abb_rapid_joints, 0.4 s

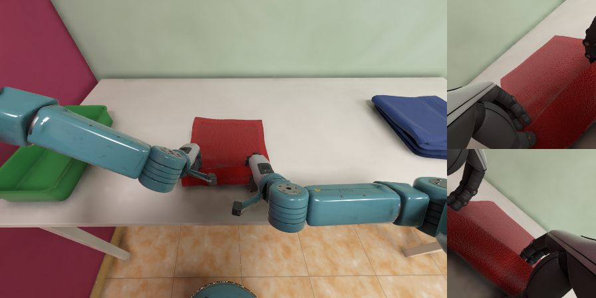R joints 64 36 -90 131 -1 -90 92, 456 -83 826, 29 9 -95, 96 1 29, 58, tips 15 10 125, 21 83 126, 4 83 126. L joints 106 27 -122 124 33 -72 118, 473 80 835, 8 -8 -99, -100 0 -8, 13, tips 15 -33 124, 21 -61 125, 4 -62 125. Torso joints 242. Base. Head 0 50. Camera 172 0 1292, 64 0 -77, 0 -100 0
T_ROB_R: MoveAbsJ [63.6,36.1,-89.8,130.5,-0.9,-90.3,92.4], vmax, fine, tool0;
T_ROB_R: g_MoveTo 57.6;
T_ROB_R: Set_thumb [14.7,10.4,124.7];
T_ROB_R: Set_index [21.3,82.9,125.6];
T_ROB_R: Set_middle [3.7,83.1,125.6];
T_ROB_L: MoveAbsJ [106.4,27.1,-122.4,124.4,32.7,-72.3,118.1], vmax, fine, tool0;
T_ROB_L: g_MoveTo 13.5;
T_ROB_L: Set_thumb [15.1,-32.8,124.0];
T_ROB_L: Set_index [21.3,-61.0,125.2];
T_ROB_L: Set_middle [4.0,-61.5,125.0];
Set_torso [242.5];
Set_base [0.0,0.0,0.0];
Set_head [-0.1,50.0];

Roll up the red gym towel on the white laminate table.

T_ROB_R: MoveAbsJ [62.6,36.0,-94.2,131.7,-12.2,-92.1,94.9], vmax, fine, tool0;
T_ROB_R: Set_thumb [14.7,10.5,124.8];
T_ROB_R: Set_index [21.3,83.1,125.6];
T_ROB_R: Set_middle [3.7,83.3,125.7];
T_ROB_L: MoveAbsJ [106.6,27.2,-122.1,127.1,31.4,-75.1,119.8], vmax, fine, tool0;
T_ROB_L: g_MoveTo 27.5;
T_ROB_L: Set_thumb [15.0,-24.5,124.4];
T_ROB_L: Set_index [21.2,-69.8,125.2];
T_ROB_L: Set_middle [4.0,-69.1,124.9];
Set_base [0.1,0.0,0.0];
